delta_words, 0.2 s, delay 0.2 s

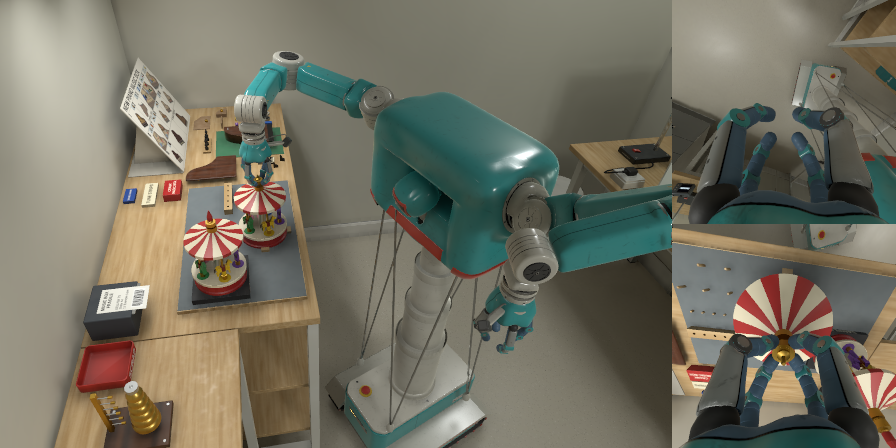R -203 794 1114, 0 100 -1, -47 -1 -88, 19, tips 0 -17 123, 16 0 123, 0 16 123, -17 0 123. L 321 755 562, 0 100 1, -100 0 6, 30, tips 0 22 123, 22 0 123, 0 -21 123, -22 0 123. Base. Camera 1010, 1 65 76, 100 -2 0

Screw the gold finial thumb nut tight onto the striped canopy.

R down 4 close 15t500507496i488500494m500488494r511500495 Li499500500m500500500r501500500 B500500500
